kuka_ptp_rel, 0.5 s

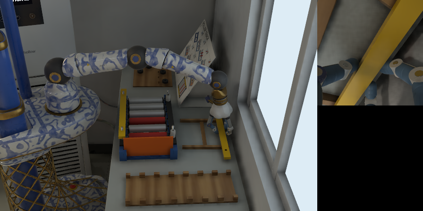R joints 32 71 -22 38 25 64 -17, 604 -426 25, 15 -8 -98, 85 -49 17, 31, tips 0 -26 147, 18 12 146, -19 13 146. Torso joints 493. Base. Camera -302 -1437 1071, 41 71 -57, 87 -50 0

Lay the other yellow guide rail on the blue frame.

PTP_REL {A1 -3.28, A2 -16.29, A3 -0.04, A4 24.76, A5 -0.88, A6 -7.28, A7 -5.67}
GRIP(15.6)
